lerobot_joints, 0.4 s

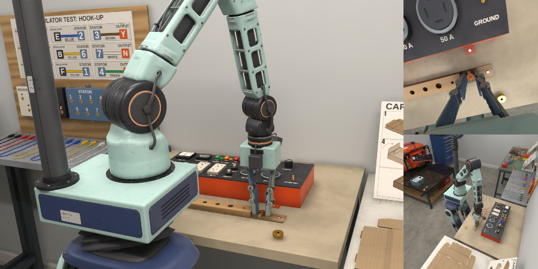R joints 31 36 0 133 2 11 -33, 323 -176 29, 0 0 -100, 0 -100 0, 24. Torso joints 419. Base. Camera -700 -516 560, 86 43 -28, 43 -90 -6
{"j1.pos": 30.6, "j2.pos": 35.8, "j3.pos": -0.5, "j4.pos": 132.8, "j5.pos": 2.1, "j6.pos": 11.2, "j7.pos": -33.2, "grip.pos": 17, "t1.pos": 418.7, "forward.pos": 0.0, "left.pos": 0.0, "turn_left.pos": 0.0}

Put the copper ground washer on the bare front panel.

{"j1.pos": 30.6, "j2.pos": 35.8, "j3.pos": -0.5, "j4.pos": 132.8, "j5.pos": 2.1, "j6.pos": 11.2, "j7.pos": -33.3, "grip.pos": 12, "t1.pos": 418.7, "forward.pos": -0.1, "left.pos": 0.0, "turn_left.pos": 0.0}
